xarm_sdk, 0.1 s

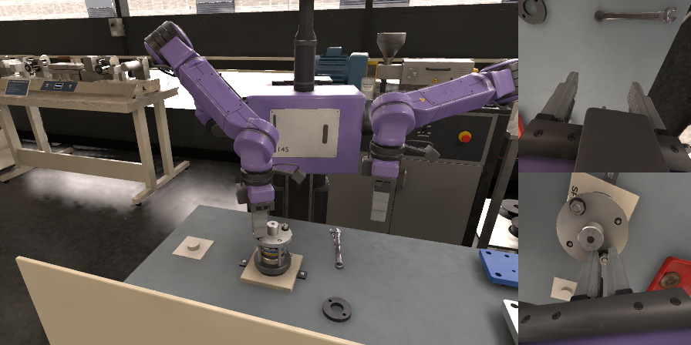R 437 -112 130, 0 0 -100, 96 27 0, 12. L 397 157 171, 0 0 -100, -97 26 0, 70. Base. Camera 1064 -57 557, -91 -7 -41, -7 100 -2
right.set_servo_cartesian([436.5, -111.6, 130.2, 179.9, -0.1, 105.8])
right.set_gripper_position(109)
left.set_servo_cartesian([396.6, 157.0, 170.9, 179.9, -0.1, -105.2])
left.set_gripper_position(630)
base.move(0.0, 0.0, 0.0)

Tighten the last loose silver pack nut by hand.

right.set_servo_cartesian([436.5, -111.6, 130.2, 179.9, -0.1, 105.5])
right.set_gripper_position(1)
left.set_servo_cartesian([396.7, 156.7, 170.8, 180.0, -0.1, -105.2])
